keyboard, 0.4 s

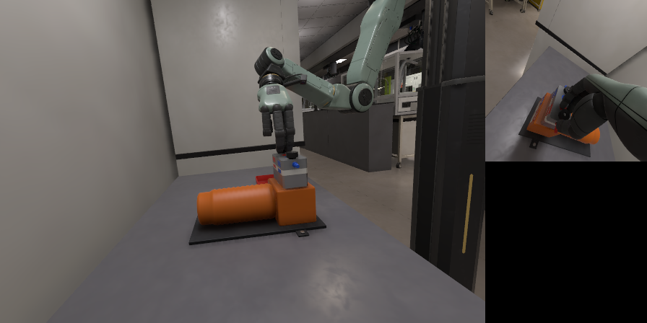R 99 76 567, -1 100 0, -10 0 -99, 26, tips 20 33 149, 31 78 150, 8 78 150, -13 49 79. Camera 260, -2 19 98, 100 10 0

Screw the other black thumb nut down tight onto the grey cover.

> r1 q20 x10 thumb 0 5 0 index 0 -4 0 middle 0 -6 0
